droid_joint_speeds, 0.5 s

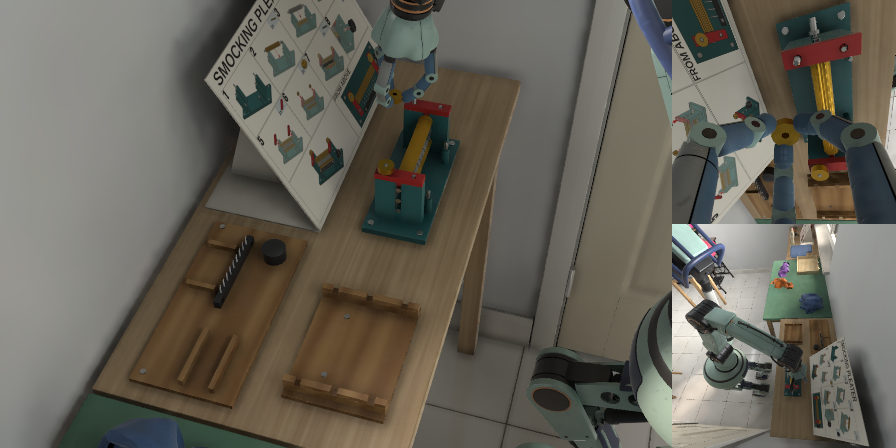R joints 20 4 94 10 64 -159, 464 -134 150, 13 4 -99, -71 70 -7, 18, tips 0 -16 146, 15 9 146, -16 9 146. Torso joints 81. Base. Camera 171 927 1051, 24 -64 -73, -95 -31 -4

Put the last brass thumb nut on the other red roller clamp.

[0.13, 0.14, -0.11, -0.10, 0.16, -0.24, 0.97, 0.000, 0.000, 0.000, 0.000, 0.000, 0.000, 0.000, 0.000, 0.000, 0.000, 0.000, 0.000, 0.000]
